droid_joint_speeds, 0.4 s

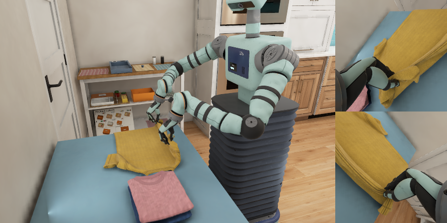R joints 55 41 -63 99 65 -89 92, 491 -117 56, -20 0 -98, 98 3 -20, 0, tips 13 30 105, 18 40 105, 3 39 105. L joints 40 33 -41 102 62 -105 84, 488 133 70, -19 0 -98, -98 2 19, 0, tips 13 -28 105, 18 -41 105, 6 -41 105. Torso joints 277. Base. Camera 721 993 588, -24 -89 -39, -96 27 -2

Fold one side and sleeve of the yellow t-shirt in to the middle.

[0.13, -0.16, 0.03, -0.49, 0.29, 0.07, -0.34, 1.00, 0.000, 0.000, 0.000, 0.000, 0.000, 0.000, 0.000, 0.000, 0.000, 0.22, -0.14, 0.02, -0.57, 0.19, 0.09, -0.28, 1.00, 0.000, 0.000, 0.000, 0.000, 0.000, 0.000, 0.000, 0.000, 0.000, 0.000, 0.000, 0.000, 0.000]
